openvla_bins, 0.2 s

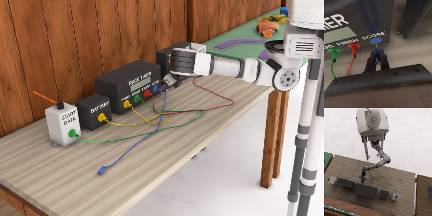R 5 -92 1818, -51 48 72, 62 -37 69, 13. Base. Camera 781, -4 -89 -45

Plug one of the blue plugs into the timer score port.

122 127 132 128 128 128 0 128 128 128
